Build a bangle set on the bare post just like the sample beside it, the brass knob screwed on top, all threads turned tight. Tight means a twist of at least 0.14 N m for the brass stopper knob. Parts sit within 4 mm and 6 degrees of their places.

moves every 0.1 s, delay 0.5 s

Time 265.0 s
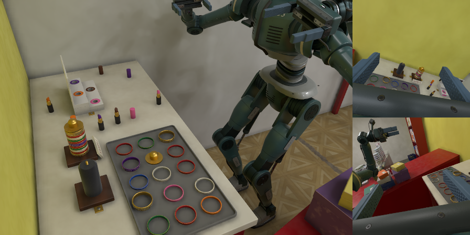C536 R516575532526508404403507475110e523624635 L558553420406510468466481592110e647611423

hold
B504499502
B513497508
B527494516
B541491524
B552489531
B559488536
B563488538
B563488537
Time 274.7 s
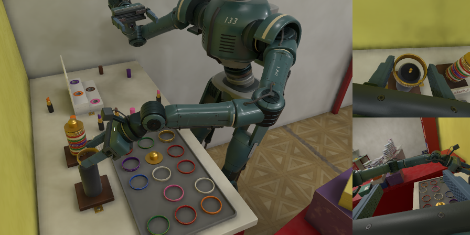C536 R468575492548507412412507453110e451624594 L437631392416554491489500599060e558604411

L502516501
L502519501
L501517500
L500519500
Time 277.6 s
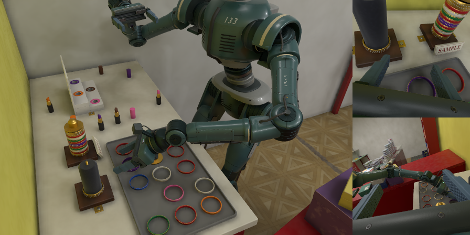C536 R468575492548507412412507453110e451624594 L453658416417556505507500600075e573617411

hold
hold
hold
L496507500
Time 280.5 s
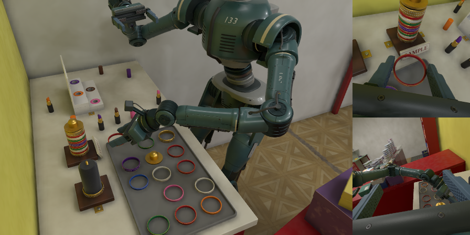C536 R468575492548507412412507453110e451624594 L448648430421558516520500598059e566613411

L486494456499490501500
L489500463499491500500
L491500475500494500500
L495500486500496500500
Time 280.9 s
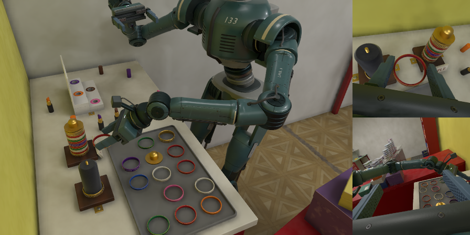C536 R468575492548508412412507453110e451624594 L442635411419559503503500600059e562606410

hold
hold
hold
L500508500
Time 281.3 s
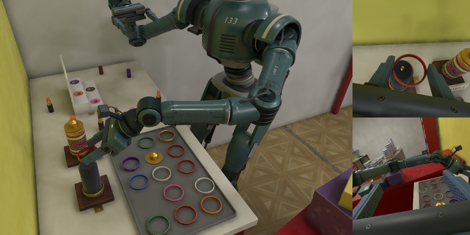C536 R468575492548508412412507453110e451624594 L437633395419558492490500599059e556604412

L501515500
L501517501
L500515500
L500516500
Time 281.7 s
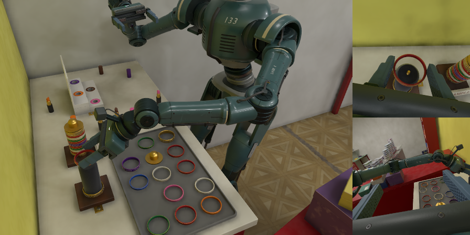C536 R468575492548508412412507453110e451624594 L436633392419558490487500599059e554604413

L500520500
L500525500
L500531500
L500533500
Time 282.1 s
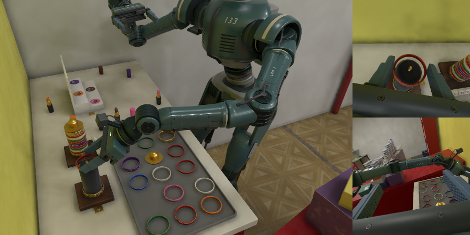C536 R468575492548508412412507453110e451624594 L436638392419558490487500599059e554606413

L500533500
L500527500
L500519499500500500516
L500510500
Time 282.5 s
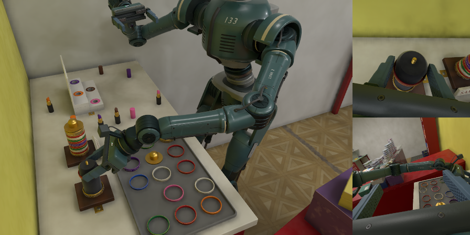C536 R468575492548508412412507453110e451624594 L436647392419558490487500599059e554609414

hold
hold
hold
hold
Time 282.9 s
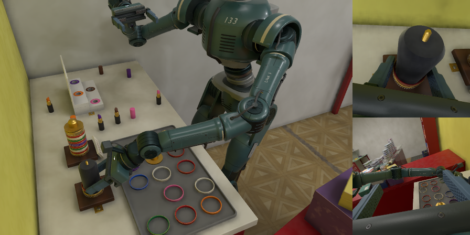C536 R468575492548508412412507453110e451624594 L436660392419558490487500599059e552615417

L511497501
L524494503
L539492506
L547491510
L552494514
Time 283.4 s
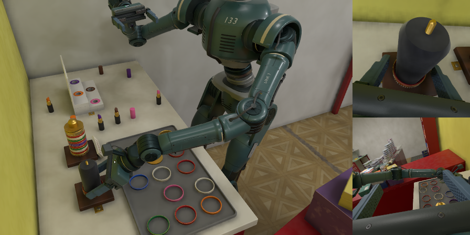C536 R468575492548508412412507453110e451624594 L436662392419558490488500599075e552617418

L552497519500501500500
L551500523e552495494
L549501524
L548503524501501500500
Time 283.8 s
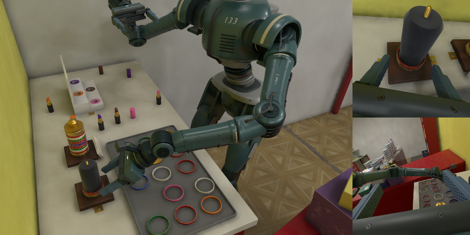C536 R468575492548507412412507453110e451624594 L447659394419558490487500599075e562616413

L544503522501502500500
L535502518
L525501512
L513501506
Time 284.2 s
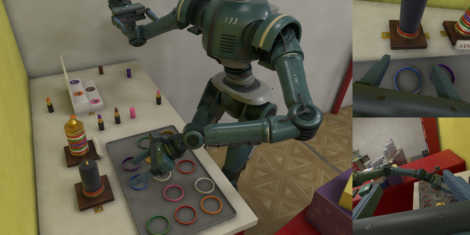C536 R468575492548507412412507453110e451624594 L469658402419558490488501599075e585614409

hold
hold
hold
L497507500
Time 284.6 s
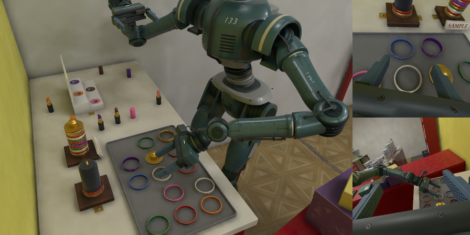C536 R468575492548507412412507453110e451624594 L485658410419558491489500599075e602612410

L495515499
L495518498
L497516498
L499512499
L500510501
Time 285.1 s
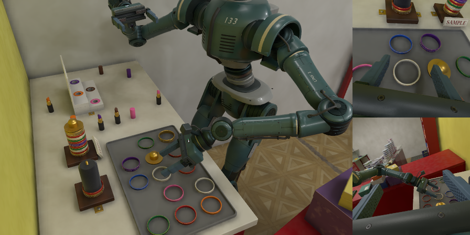C536 R468575492548507412412507453110e451624594 L487659411419558492489500599075e605611410

L500506500
hold
hold
L500500500500500500481
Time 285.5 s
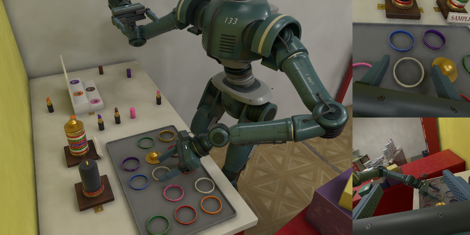C536 R468575492548508412412507453110e451624594 L486665410419558492489500599075e603615411

hold
hold
hold
hold
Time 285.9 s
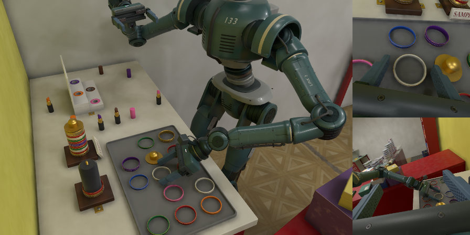C536 R468575492548508412412507453110e451624594 L486668410419558492490500599075e603616411

hold
L499487500e501491497
L497473499e500485495
L487461495e492485493
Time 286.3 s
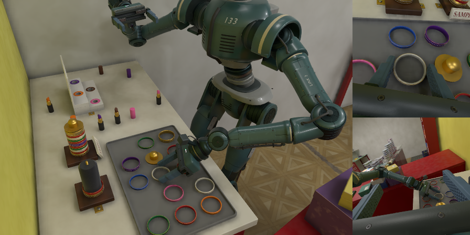C536 R468575492548508412412507453110e451624594 L486668410419558492490500599059e603616411

L476459492500500500500e481490493
L464459487e470491492
L458463485
L455466484500499500500
L455467484
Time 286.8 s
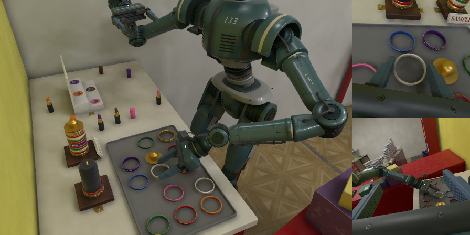C536 R468575492548508412412507453110e451624594 L485662410419558491489500599058e603613410

L453472483
L453479482
L453488483
L456494484499499501500
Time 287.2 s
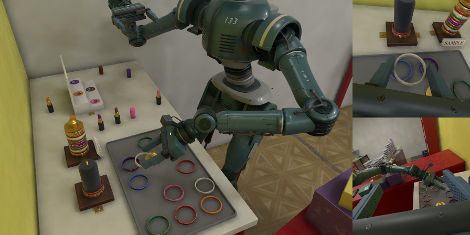C536 R468575492548508412412507453110e451624594 L472646405419558492489500599058e591609407

L464499487
L474501490
L486501494
hold
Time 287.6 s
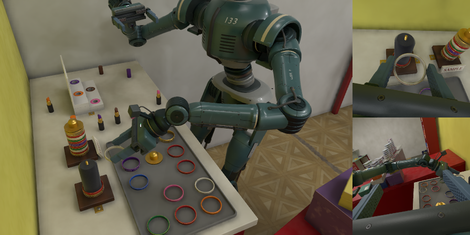C536 R468575492548508412412507453110e451624594 L452634398419558491489499599058e572607408

hold
hold
hold
hold
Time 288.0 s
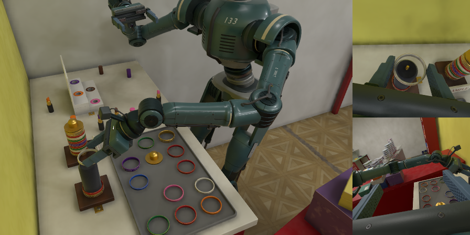C536 R468575492548508412412507453110e451624594 L437633393419558491488500599058e555606413

L501508499
L501516499
L501519499
L500517500
L500522500
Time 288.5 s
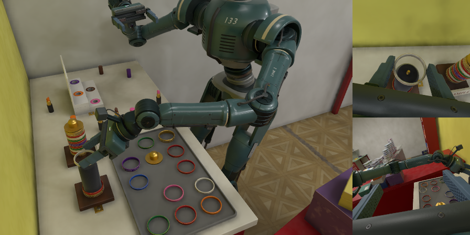C536 R468575492548508412412507453110e451624594 L436633393419558490488500599058e554606413

L500528500
L500534500
L500536500
L500532500
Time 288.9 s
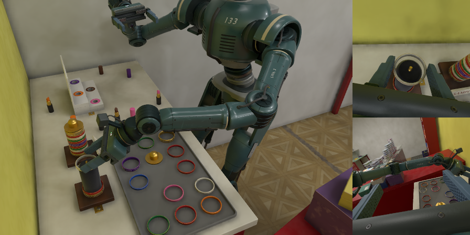C536 R468575492548508412412507453110e451624594 L436638392419558490488500599058e554608414

L500524500500500500517
L500513499
hold
hold
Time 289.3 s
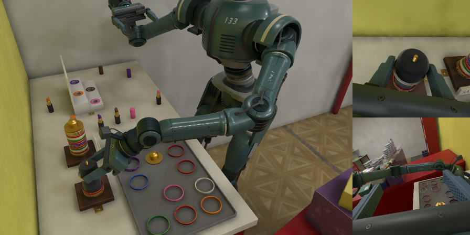C536 R468575492548508412412507453110e451624594 L436649392419558490488500599058e554613415

hold
hold
hold
L511498501
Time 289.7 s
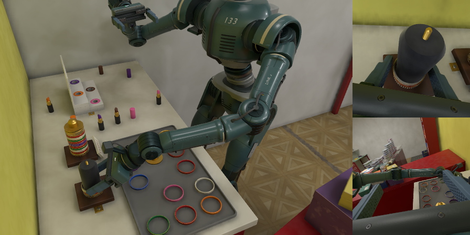C536 R468575492548508412412507453110e451624594 L436660392419558490488500599071e553618418

L523496503e526495486
L536495502e540495482
L543494500500499500500
L546497491500496500500
L545498480500493501500
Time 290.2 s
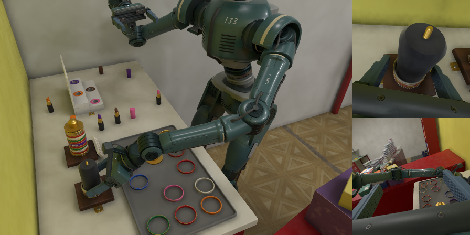C536 R468575492548508412412507453110e451624594 L436660392419558490488500599075e553618418

L542501472500491501500
L540502467500490502500
L539502465500489502500
L540502464500489502500
